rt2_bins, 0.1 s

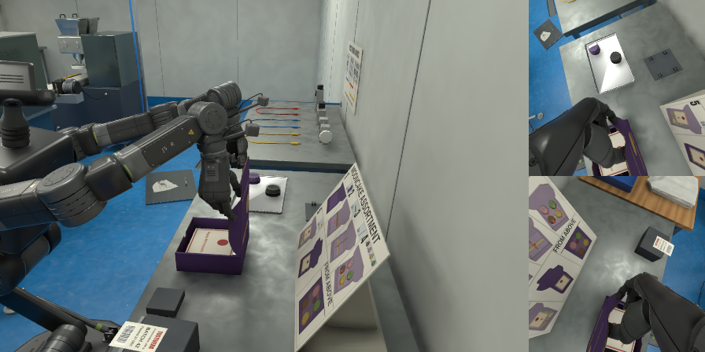R 653 -90 217, 28 51 -81, -10 -83 -55, 30, tips 14 16 125, 16 79 126, 6 44 74, -10 40 66, -22 39 60. L 652 97 217, 28 -51 -81, 10 -83 55, 29, tips 13 -17 124, 15 -78 126, 7 -43 74, -10 -41 66, -22 -39 60. Base. Camera 782 -867 656, -7 91 -42, 100 9 2

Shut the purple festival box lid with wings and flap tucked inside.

0 126 129 128 134 131 123 177 128 128 128 128 128 127 128 128 128 128 128 128 128 128 128 126 127 129 122 130 132 175 129 128 128 127 128 127 128 128 128 128 128 128 128 128 128 128 128 128
